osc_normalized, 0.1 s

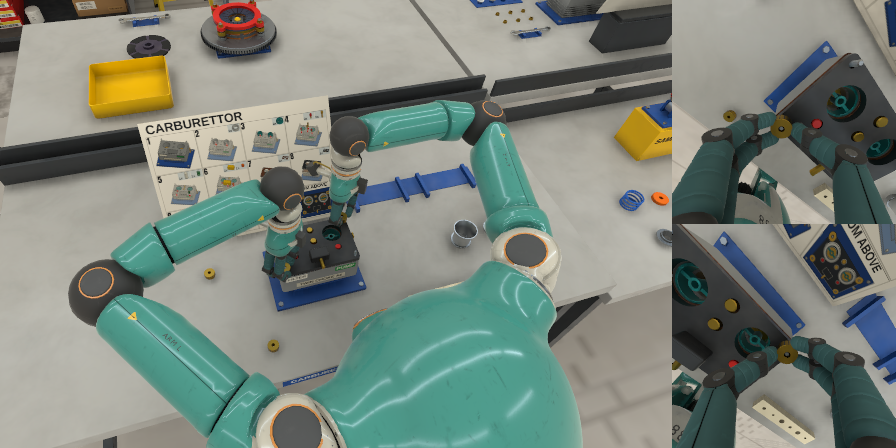R 429 -133 132, 0 0 -100, 52 -86 0, 13, tips 0 -15 145, 12 15 147, -12 16 146. L 391 37 131, -1 1 -100, 41 -91 -2, 13, tips 0 15 145, 12 -16 147, -12 -13 146. Base. Camera -35 287 932, 45 -40 -80, -60 -80 6

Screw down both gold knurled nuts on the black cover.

[0.000, 0.000, 0.000, 0.000, 0.000, -0.281, 1.00, 0.000, 0.000, 0.000, 0.000, 0.000, 0.000, 0.000, 0.000, 0.000, 0.000, 0.000, 0.000, 0.000, 0.000, 0.000, 1.00, 0.000, 0.000, 0.000, 0.000, 0.000, 0.000, 0.000, 0.000, 0.000, 0.000, 0.000, 0.000]
